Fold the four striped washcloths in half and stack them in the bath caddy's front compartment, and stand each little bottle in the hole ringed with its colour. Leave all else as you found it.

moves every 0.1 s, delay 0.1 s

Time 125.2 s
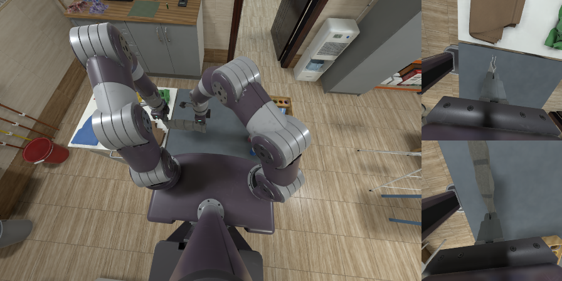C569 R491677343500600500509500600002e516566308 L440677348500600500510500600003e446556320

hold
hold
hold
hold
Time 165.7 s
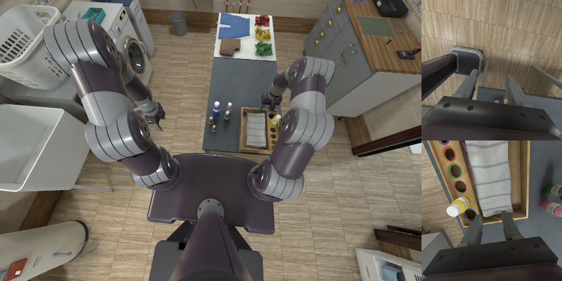C569 R583687372501600500400501510043e570579326 L437671338500600500510500600061e445550311

R459499513
R459499513
R460499513501500501503
R463499513
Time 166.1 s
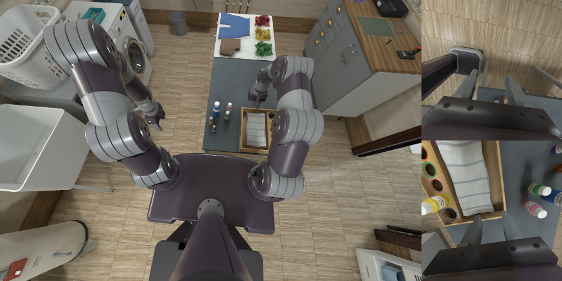C569 R565687378500600500400501510043e559580329 L437671338500600500510500600061e445550310

R465499512500500500500
R468499511
R471499509
R476499507
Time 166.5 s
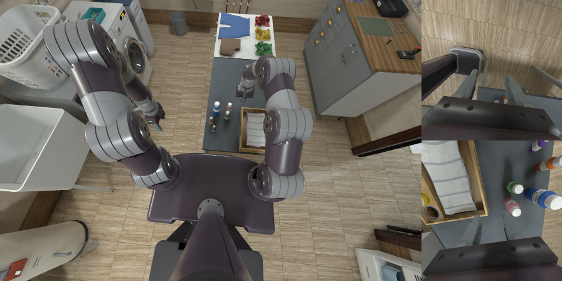C569 R549687384501600500400501510046e550584332 L437671338500600500510500600061e445550310

R481499506
R485502505
R487507503
R489510503
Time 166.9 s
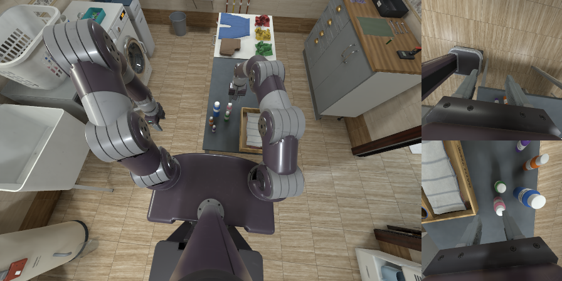C569 R539687387500600500400501510046e544587333 L437671338500600500510500600061e445550310

R491513502
R493511501
R496507501
R499503500
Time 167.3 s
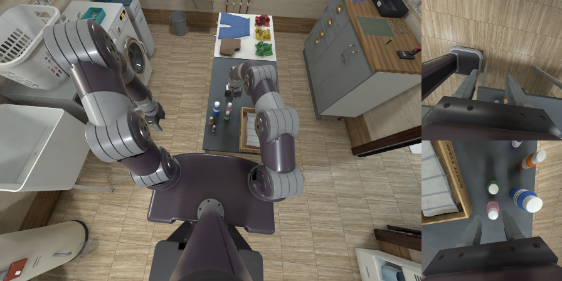C569 R535692388500600499400500510046e542592334 L437671338500600500510500600061e445550310

hold
hold
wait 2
R501500499
hold
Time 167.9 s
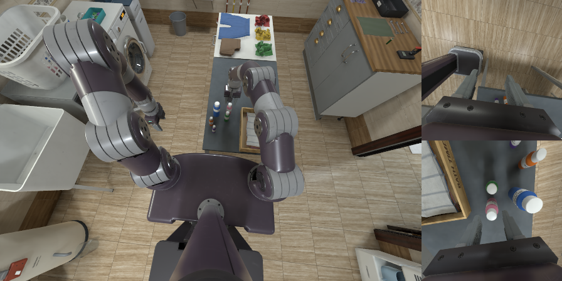C569 R534694389500600500400500510046e541593335 L437671338500600500510500600061e445550310

R501499499
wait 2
R501501499
R501504499
R501507499
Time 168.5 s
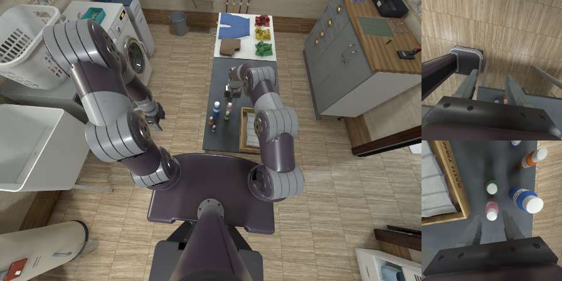C569 R535694389500600500400500510046e542594335 L437671338500600500510500600061e445550310

R501509499
R500510499
R500510498
R501507499
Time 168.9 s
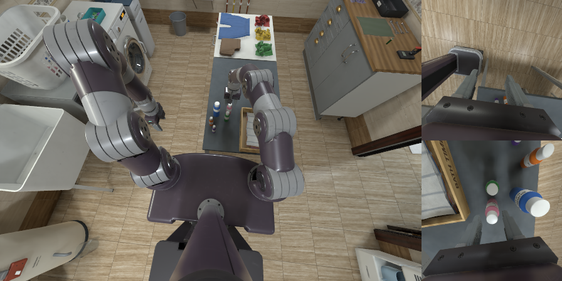C569 R535698389500600500400500510046e541597335 L437671338500600500510500600061e445550310

R501504499
R501502499
hold
hold
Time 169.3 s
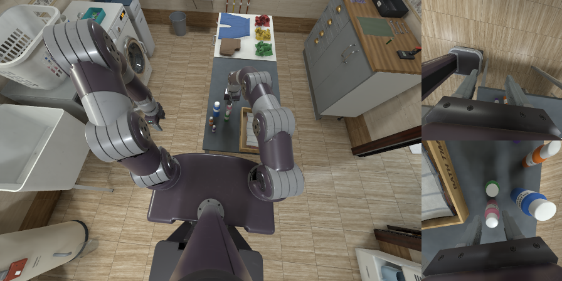C569 R535701389500600500400500510046e541600336 L437671338500600500510500600061e445550310

hold
R500499499500500500497
hold
R500499498500500500497
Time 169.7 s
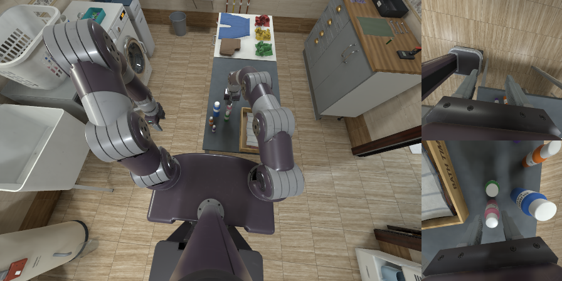C569 R535701389500600500400500510043e541600336 L437671338500600500510500600061e445550310

R501499498
R501499499501500500497
hold
R500499499500500500497
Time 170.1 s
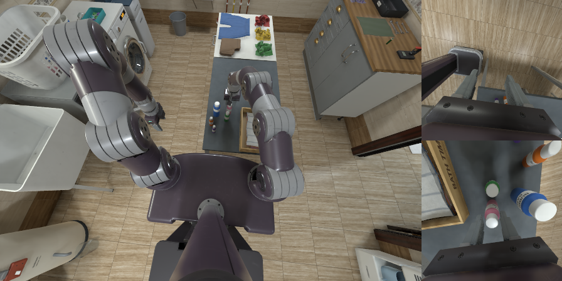C569 R535701389500600500400500510037e541599336 L437671338500600500510500600061e445550310

hold
R501499499500500500497
hold
R501499499500500501497
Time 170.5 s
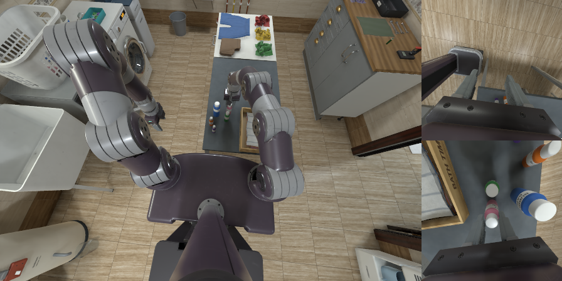C569 R535701389500600500400500510031e541599336 L437671338500600500510500600061e445550310

hold
R500499499500500500497
hold
R501499499500500500497
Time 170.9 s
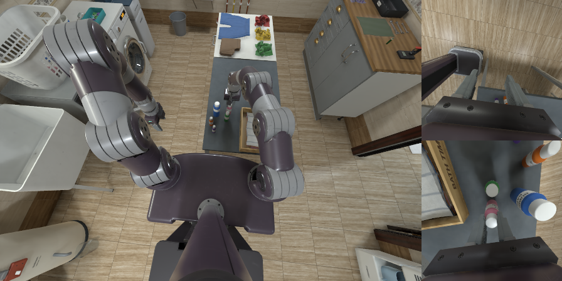C569 R535701389500600500400500510025e541599336 L437671338500600500510500600061e445550310

hold
R501499498500500500497
hold
R500499499500500500497
hold
R501499499501500500497
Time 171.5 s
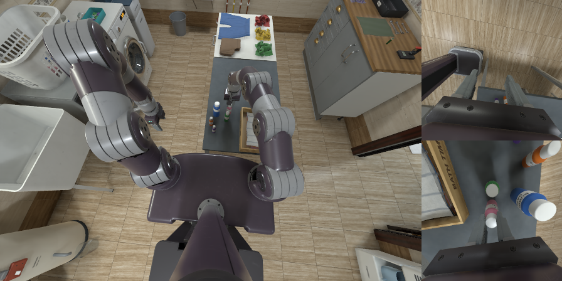C569 R535701389500600500400500510024e542599336 L437671338500600500510500600061e445550310

hold
R501499499500500500500
hold
hold
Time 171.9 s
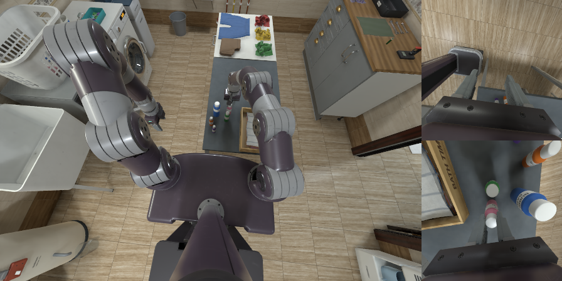C569 R535701389500600500400500510024e542599336 L437671338500600500510500600061e445550310

R500497499
R500494499
R501490499
R501486499
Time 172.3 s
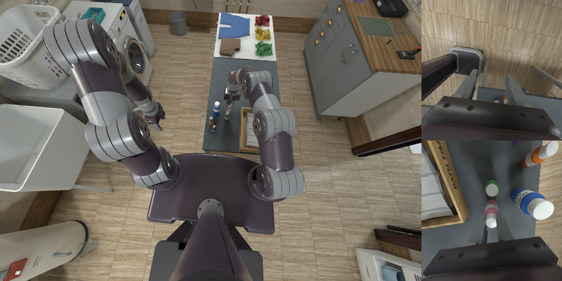C569 R535700389500600500400500510024e542598335 L437671338500600500510500600061e445550310

R501483499
R501482498
R502482499
R502483499
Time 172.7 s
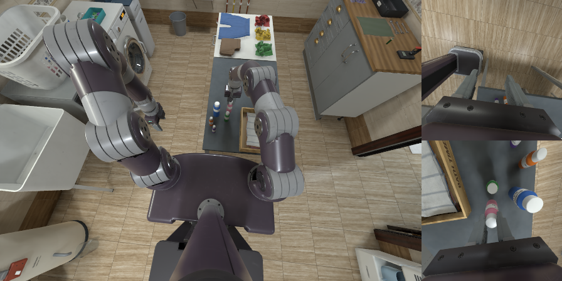C569 R535693389500600500400500510024e542593334 L437671338500600500510500600061e445550310

R502484499
R502486499
R505488497
R508489495
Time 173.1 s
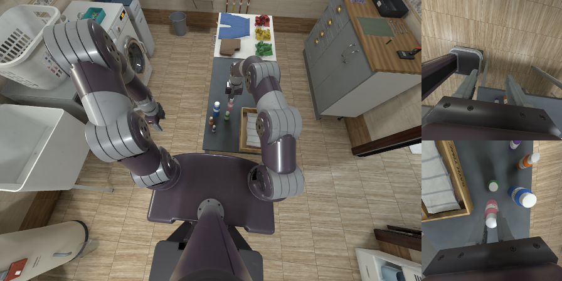C569 R536686389500600500400500510024e542588333 L437671338500600500510500600061e445550310

R512490492
R516491490
R519493488
R520495488
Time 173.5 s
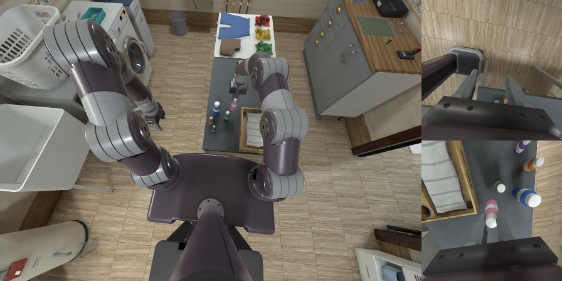C569 R541683386500600500400500510024e545583331 L437671338500600500510500600061e445550310

R522497486
R524498485
R528499483
R532499481
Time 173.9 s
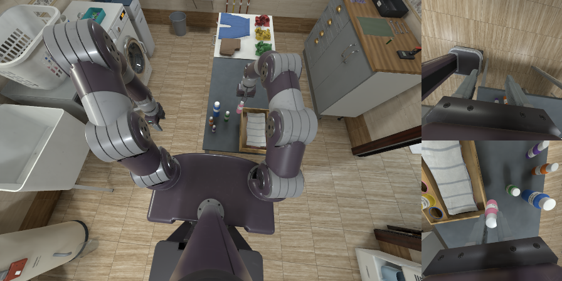C569 R551682380500600500400500510024e551578329 L437671338500600500510500600061e445550310

R535499479
R537498478
R538499477
R539499477
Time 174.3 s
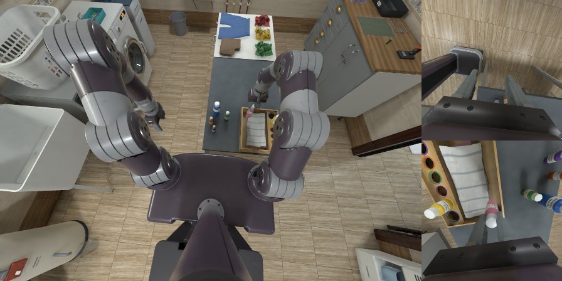C569 R565682372500600501400500510024e559573325 L437671338500600500510500600061e445550310

R539499477
R538499477
R537499478
R535499481
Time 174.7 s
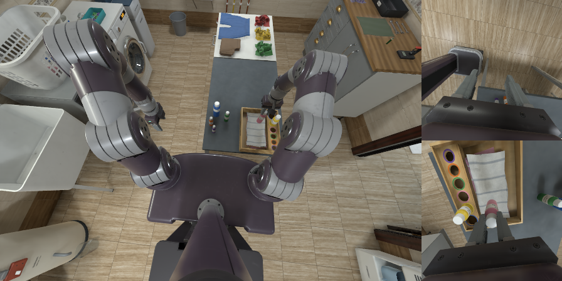C569 R582682362500600501400500510024e570570320 L437671338500600500510500600061e445550311

R531499483
R527499485
R522499488
R518499491
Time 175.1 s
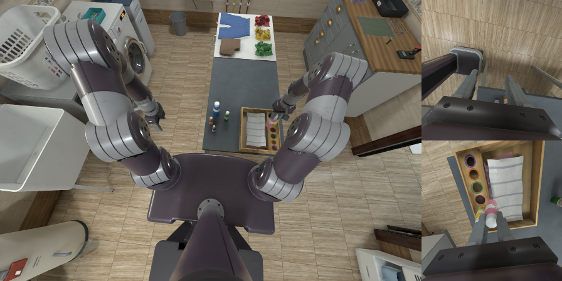C569 R596682355500600501400500510024e578569316 L437671338500600500510500600061e444550311

R514500494
R510502496500500500500
R509504496
R508506496
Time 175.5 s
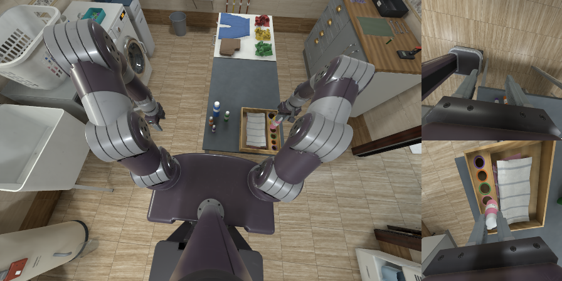C569 R603683352500600500400500510024e582570315 L437671338500600500510500600061e445550311

R507507497
R506506497
R504504498
R502503498
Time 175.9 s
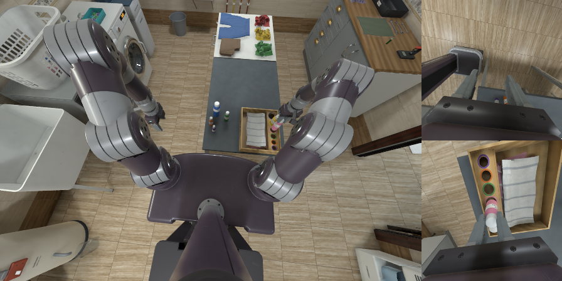C569 R606686351500600500400500510024e585573315 L437671338500600500510500600061e444550311

hold
R500499499
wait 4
R499499499
hold
hold
hold
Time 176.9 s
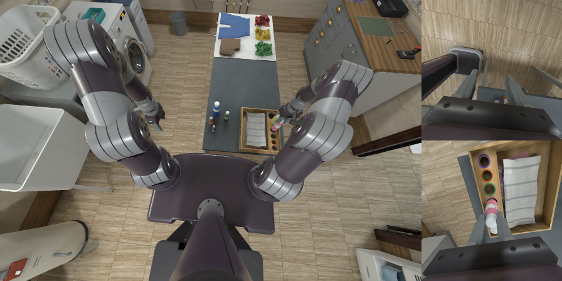C569 R607687351500600500400500510024e585574315 L437671338500600500510500600061e445550311

R499499499
R499500499
R499501499
R500502499
R500502499
R499502499
